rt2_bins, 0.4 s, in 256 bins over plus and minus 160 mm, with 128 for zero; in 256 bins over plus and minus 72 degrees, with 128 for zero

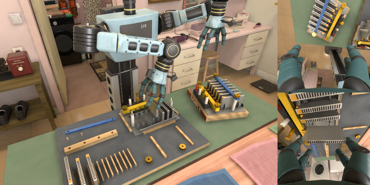R 439 -146 148, -4 -41 -91, 98 -19 4, 102, tips 18 -58 131, 19 60 131, -19 42 134, -19 -41 134. L 407 247 291, 0 0 -100, 0 -100 0, 112, tips 19 66 131, 19 -66 131, -19 -66 131, -19 66 131. Base. Camera 964 -510 607, -71 43 -56, 53 85 -3

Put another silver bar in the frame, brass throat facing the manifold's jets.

0 127 130 121 127 130 131 56 128 122 127 128 137 127 128 137 127 128 119 127 128 128 128 128 128 128 0 128 128 128 128 128 128 128 128 128 128 128 128 128 128 128
